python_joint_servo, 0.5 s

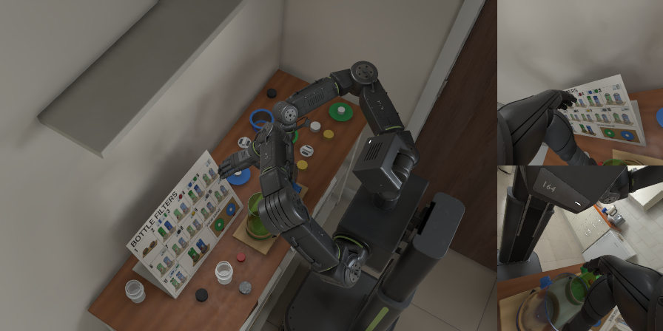R joints 103 45 -100 110 132 -68 -67, 394 -81 221, 0 1 -100, -55 84 1, 81, tips 13 -20 98, 18 99 100, 3 100 99, -11 100 96, -23 95 81. L joints 149 14 -129 107 107 -76 110, 482 78 347, 0 0 -100, -79 -61 0, 81, tips 13 20 97, 18 -99 98, 3 -100 99, -10 -100 96, -23 -97 79. Torso joints 705. Base. Camera 25 772 1704, 28 -45 -85, -85 -53 0
right.servo_j([1.795, 0.781, -1.743, 1.923, 2.307, -1.194, -1.164])
right.gripper.move(0.081)
right.move_thumb(0.013, -0.020, 0.098)
right.move_index(0.018, 0.099, 0.100)
right.move_middle(0.003, 0.100, 0.099)
right.move_ring(-0.011, 0.100, 0.096)
right.move_little(-0.023, 0.095, 0.081)
left.servo_j([2.604, 0.240, -2.244, 1.863, 1.869, -1.329, 1.924])
left.gripper.move(0.081)
left.move_thumb(0.013, 0.020, 0.097)
left.move_index(0.018, -0.099, 0.098)
left.move_middle(0.003, -0.100, 0.099)
left.move_ring(-0.010, -0.100, 0.096)
left.move_little(-0.023, -0.097, 0.079)
torso.move(0.705)
base.move(0.000, 0.000, 0.000)

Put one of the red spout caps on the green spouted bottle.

right.servo_j([1.853, 0.777, -1.730, 1.909, 2.360, -1.234, -1.151])
right.move_index(0.017, 0.103, 0.096)
right.move_little(-0.024, 0.097, 0.079)
left.servo_j([2.606, 0.241, -2.242, 1.860, 1.872, -1.332, 1.920])
left.move_ring(-0.010, -0.100, 0.097)
torso.move(0.704)
